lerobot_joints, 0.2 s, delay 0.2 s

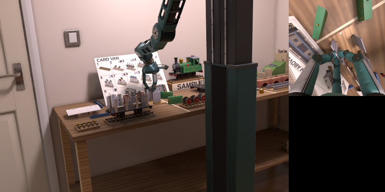R joints 86 29 48 -38 -63 -106, 50 -477 74, 1 3 -100, 84 54 2, 2, tips 0 -8 153, 10 6 153, -7 4 153. Torso joints 843. Base. Camera 706 1045 436, -36 -90 -24, -92 38 -7
{"j1.pos": 86.4, "j2.pos": 29.5, "j3.pos": 48.1, "j4.pos": -38.4, "j5.pos": -63.2, "j6.pos": -106.2, "grip.pos": 2, "thumb_x.pos": 0.0, "thumb_y.pos": -8.0, "thumb_z.pos": 152.6, "index_x.pos": 10.4, "index_y.pos": 6.0, "index_z.pos": 152.9, "middle_x.pos": -7.2, "middle_y.pos": 4.2, "middle_z.pos": 152.5, "t1.pos": 842.6, "forward.pos": 0.0, "left.pos": 0.0, "turn_left.pos": 0.0}

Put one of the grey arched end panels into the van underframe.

{"j1.pos": 86.2, "j2.pos": 26.4, "j3.pos": 65.4, "j4.pos": -35.1, "j5.pos": -74.6, "j6.pos": -115.1, "grip.pos": 0, "thumb_x.pos": 0.0, "thumb_y.pos": -4.5, "thumb_z.pos": 151.1, "index_x.pos": 4.9, "index_y.pos": 3.1, "index_z.pos": 150.3, "middle_x.pos": -3.2, "middle_y.pos": 2.1, "middle_z.pos": 150.5, "t1.pos": 842.6, "forward.pos": 0.1, "left.pos": 0.0, "turn_left.pos": 0.0}
